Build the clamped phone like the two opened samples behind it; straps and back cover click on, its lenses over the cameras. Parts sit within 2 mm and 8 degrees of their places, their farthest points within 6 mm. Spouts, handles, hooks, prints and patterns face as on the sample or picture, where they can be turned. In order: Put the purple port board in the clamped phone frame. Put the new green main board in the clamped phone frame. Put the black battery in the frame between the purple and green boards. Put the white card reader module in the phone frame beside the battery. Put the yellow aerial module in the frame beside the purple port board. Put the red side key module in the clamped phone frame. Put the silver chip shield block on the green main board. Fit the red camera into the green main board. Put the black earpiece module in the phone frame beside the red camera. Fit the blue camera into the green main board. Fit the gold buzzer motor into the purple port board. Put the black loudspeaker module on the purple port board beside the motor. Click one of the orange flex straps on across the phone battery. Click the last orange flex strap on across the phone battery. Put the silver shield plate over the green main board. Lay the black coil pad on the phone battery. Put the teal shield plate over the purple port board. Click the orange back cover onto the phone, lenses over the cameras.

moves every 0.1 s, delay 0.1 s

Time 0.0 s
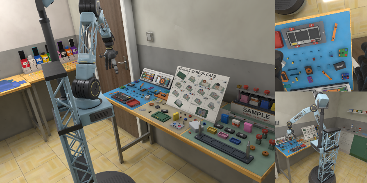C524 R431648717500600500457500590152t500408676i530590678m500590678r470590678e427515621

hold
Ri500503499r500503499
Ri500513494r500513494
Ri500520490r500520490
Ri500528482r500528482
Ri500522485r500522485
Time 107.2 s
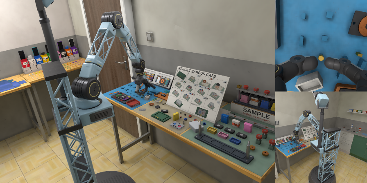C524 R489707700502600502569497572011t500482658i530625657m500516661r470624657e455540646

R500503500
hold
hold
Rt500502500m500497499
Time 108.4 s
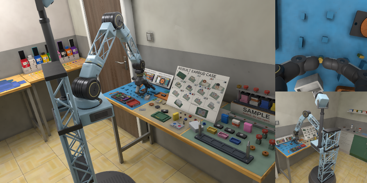C524 R489708700502600503569497572005t500484658i530621660m500512660r470621660e455541646

Ri500496503r500499501
Rr500497502
hold
R500498500r500498501
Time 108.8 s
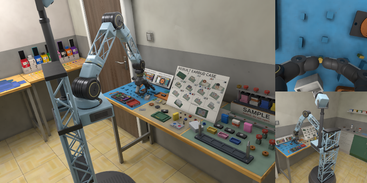C524 R489708700502600503569497572005t500484658i530617663m500512660r470619662e455541646

R500494500r500499501
R496486498500497500500
R490476496500492500500
R479472493500484500500
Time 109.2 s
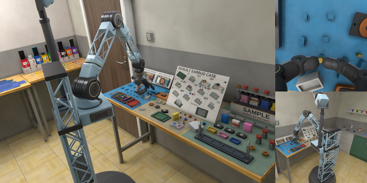C524 R488705700502600503567497574005t500484658i530616664m500512660r470616664e454540645

R468478488500475500500
R459487485500468500500
R456495484500465500500
R455499484500464501500
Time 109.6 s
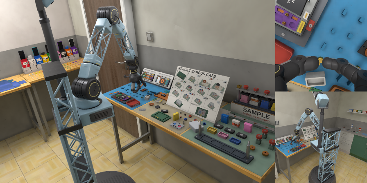C524 R475697695502600504536496593005t500484658i530616664m500512660r470616665e450531637

R456502484500465501500
R463505486500471501500
R473512490500479501500
R484515494499488501500
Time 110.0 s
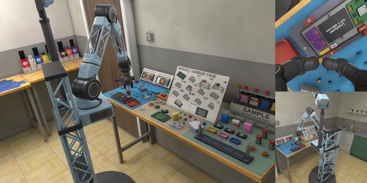C524 R459698689500600504492496600005t500484658i530616664m500512660r470616665e448527633

R493514498500494501500
R498508499
R500503500500500500500
hold
